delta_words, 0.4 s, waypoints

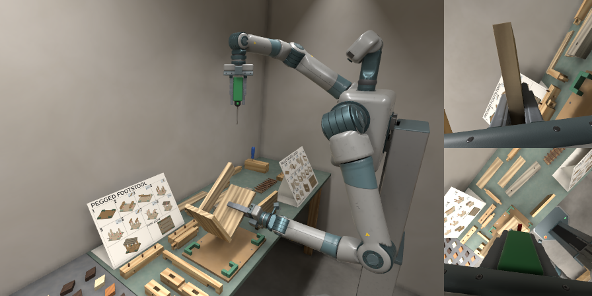R 73 155 1179, 1 100 1, 100 -1 -3, 42. L 48 625 1056, -80 0 60, 33 83 45, 18. Base. Camera 823, 0 31 95, 100 -1 0

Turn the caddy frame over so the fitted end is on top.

R up 1 close 10 L left 16 down 5 near 22 tipnear 22 ccw 1 tipleft 17 close 18 B500500500
